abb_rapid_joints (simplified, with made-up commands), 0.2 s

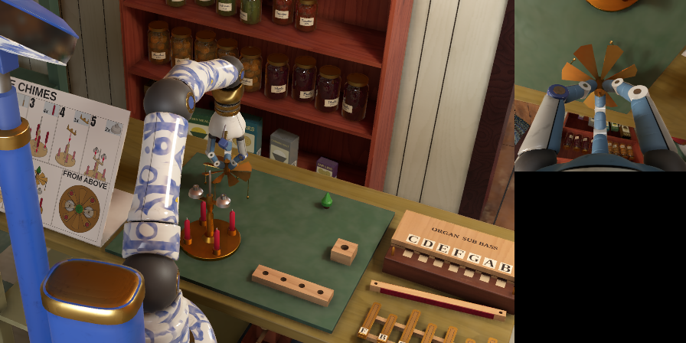R joints -11 46 -20 68 15 68 -77, 636 1 115, 0 0 -100, 37 93 0, 10, tips 0 -14 145, 11 6 146, -11 6 146. Torso joints 500. Base. Camera -922 -375 1246, 80 15 -59, 21 -98 4
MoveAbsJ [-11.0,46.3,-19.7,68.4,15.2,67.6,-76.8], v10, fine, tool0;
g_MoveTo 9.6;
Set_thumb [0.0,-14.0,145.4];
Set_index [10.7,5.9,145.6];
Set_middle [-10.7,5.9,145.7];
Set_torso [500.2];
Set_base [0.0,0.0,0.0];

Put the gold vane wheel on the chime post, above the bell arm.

MoveAbsJ [-12.3,42.2,-21.4,69.5,15.0,70.9,-70.5], v200, fine, tool0;
g_MoveTo 0.0;
Set_thumb [0.0,-0.9,138.8];
Set_index [-6.4,-3.9,134.6];
Set_middle [7.2,-4.0,134.6];
Set_base [-0.1,0.0,0.0];
